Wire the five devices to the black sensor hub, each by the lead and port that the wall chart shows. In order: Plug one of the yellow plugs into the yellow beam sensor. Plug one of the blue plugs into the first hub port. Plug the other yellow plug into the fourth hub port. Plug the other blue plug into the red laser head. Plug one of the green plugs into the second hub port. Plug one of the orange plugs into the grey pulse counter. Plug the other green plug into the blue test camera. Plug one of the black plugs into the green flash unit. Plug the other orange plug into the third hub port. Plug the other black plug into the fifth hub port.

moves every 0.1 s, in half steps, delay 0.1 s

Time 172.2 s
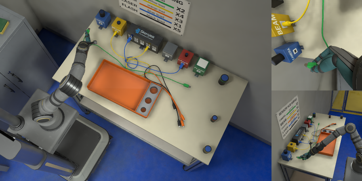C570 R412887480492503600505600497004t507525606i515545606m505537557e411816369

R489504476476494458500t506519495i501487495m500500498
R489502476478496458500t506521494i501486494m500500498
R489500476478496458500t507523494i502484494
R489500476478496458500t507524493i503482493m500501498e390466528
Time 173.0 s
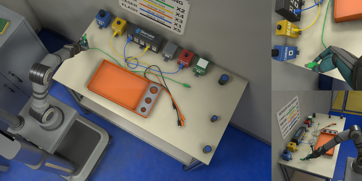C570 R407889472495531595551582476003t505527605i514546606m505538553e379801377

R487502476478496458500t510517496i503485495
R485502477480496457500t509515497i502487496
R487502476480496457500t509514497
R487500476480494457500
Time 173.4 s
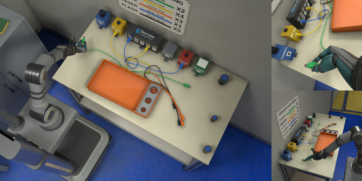C570 R405890467503544590573560468004t507526606i515547606m505538553e374800377

R487500476480494457500m500500501
R487500476480496457500
R487502476482496457500
R487502478482496457500
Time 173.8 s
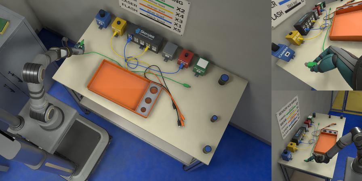C570 R403890463511552585585539465005t509525606i513547606m505538553e372800378

R485504479482494457500t503516496
R485508477482494457500
R484518475488496464500
R486528472492498475500
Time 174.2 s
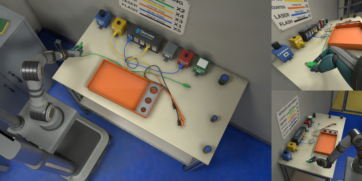C570 R401891459523556580593512465005t509525606i513547606m505538553e370802382

R489542478495500487500
R494554483
R498562492
R499558496t503512497i502490497
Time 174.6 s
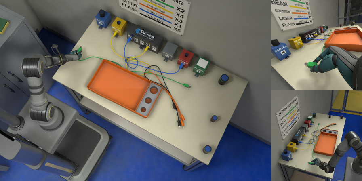C570 R399897455528556578594500466005t509525606i513547606m505538553e369806388

R502540498t501504499i501497499
Rt500499500i500501500
Rt499499500i499502500
Rt498499499i499503500
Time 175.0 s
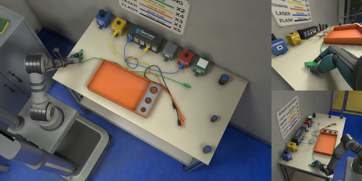C570 R399905454529556578594500465007t511523606i514547606m505538553e369810394

R500504502t497498499i499503500
Rt498496499i499509500m500500501
Rt499493498i499514498m500499504
Rt500492498i499519497m500498506
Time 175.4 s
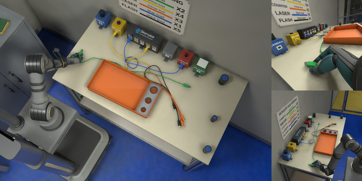C570 R399905454529556578594500465008t512522606i513549607m505538554e369810394

Ri500510498m500498504
Ri500502499m500500502
Rt500498500i500496501m500500503
Ri500496500m500500503
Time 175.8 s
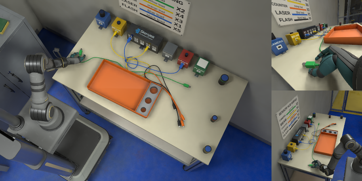C570 R399905454529556578594500466021t512516604i512563605m505536559e369811394

Rt500501500m500500503
Rt500504501
Ri500499500
Rt500500501
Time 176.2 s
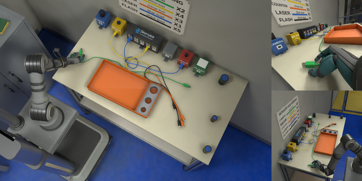C570 R399905454528556578594500466019t513516604i513559605m506536562e369811394

Rt500506499i501492499m500500499
Rt501513497i502486497m500500497
Rt501516496i502484495
Rt500498501i499506501m500500502
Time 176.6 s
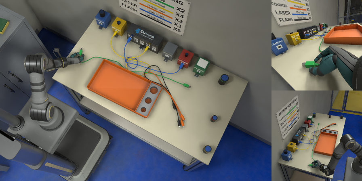C570 R399905454528556578594500466006t513525603i514550604m506536560e369811394

Rt500494502i499511502m500500502
Rt500493501i499512502
Rt500497501i500505501m500500501
Rt500499500i499500500
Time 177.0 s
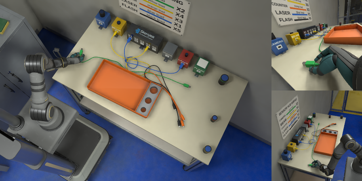C570 R399905454529556578594500466016t513520605i513560605m506536562e369811394

Ri500498500m499501501
Rt500501500
hold
hold
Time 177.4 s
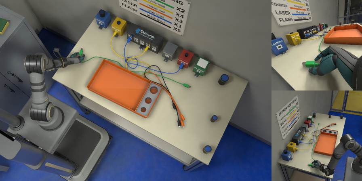C570 R399905454529556578594500466016t513520605i513559606m505537562e369811394

R502500500500498500500
R502500502500492500500
R503500503498484500500
R505500505496480501500
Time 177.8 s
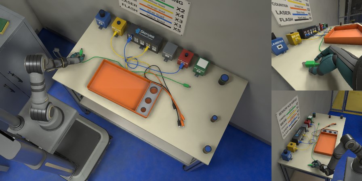C570 R399905455527556578595500468015t513520605i513559606m505537562e369810393

R505500505496478501500m501500501
R505500505496480501500t499499500
R503502503496484501500
hold
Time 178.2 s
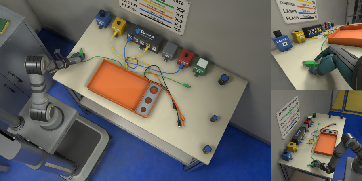C570 R399905456517558580598500480015t514521605i513559606m506537563e371809392

Rt498499499
Rm499499500
R500502502500498502500t498503500i499496500
Rt499504500i500494500m500500499
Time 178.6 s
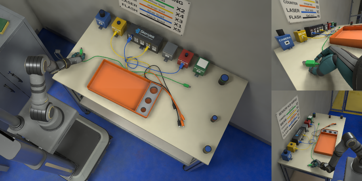C570 R399905456515559580598499482015t513520604i513559606m505536563e371808391

hold
Rt499504500i500493499
Rt499504500i500493500
hold
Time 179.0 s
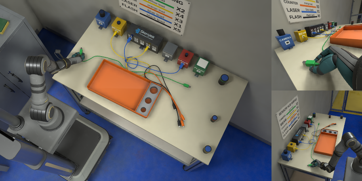C570 R399905456514559580599500483007t513525605i513552606m506537562e371808391

Rt499504500i500494500
Rt500506499i501492498
Rt501517495i503482493m500500498
Rt502527489i505472486m500500497
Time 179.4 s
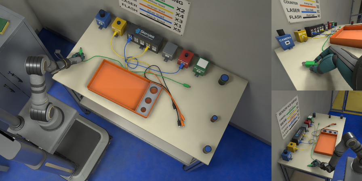C570 R399905456514559580599500483005t513526605i513549606m506537562e371808391

R502498502t503529487i506472485
R506482507m500500497
R509462512
R509450514t501521492i504479490m500500497
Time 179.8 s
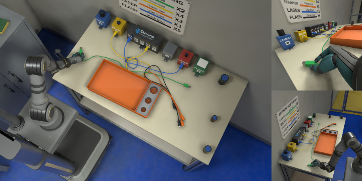C570 R399903457513559580599500483003t514527605i513548606m506537558e371807389

R509452512t500514496i502486495
R506468509m500500497
hold
R502494502m500500498
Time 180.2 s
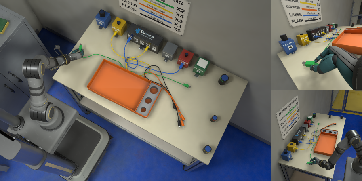C570 R400897458513559580599500483004t513526605i513549606m506537555e370804385

hold
Rm500501498
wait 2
R508496508502504510500
R514494519505508523500
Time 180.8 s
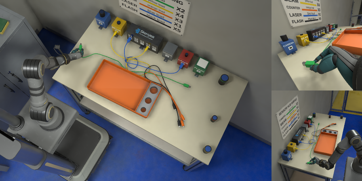C570 R400896458513559580599500483004t513526605i513549606m506538553e370804385

R520492526507512533500
R521492528509512541500
R521494528509512543500
R521494528510512545500t502516495i503484494
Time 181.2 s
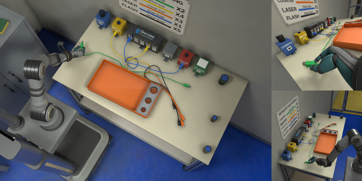C570 R403896463507558581595520477004t513526605i513549606m506538553e373803382

R522496526511514543500t502518493i503481492
R522496526511514543500t502514495i503485494
R522498526511514543500
R521500528512514545500t502514496
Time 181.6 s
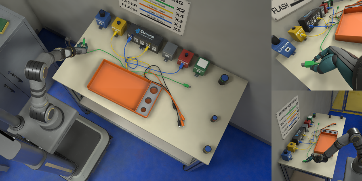C570 R406895467501554584586542472003t512527604i518548606m506538553e375802382

R522502528514514544500
R522502526514512544500
R522502526515512542500
R520500526515512542500
